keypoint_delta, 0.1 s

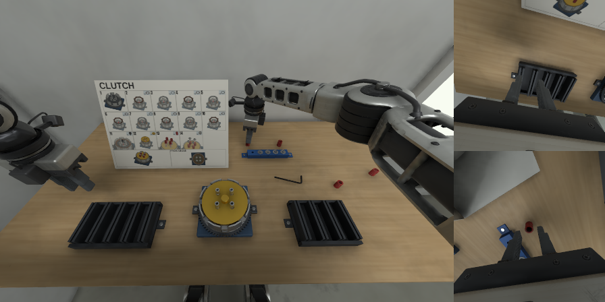R 92 413 463, 0 100 0, 25 0 97, 33. L -360 328 191, 0 100 0, 100 0 0, 30. Base. Head 0 47. Camera 1310, 0 73 68, 100 0 0

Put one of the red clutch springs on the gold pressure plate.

R500515501500500500500500500 L500500500 B500500500
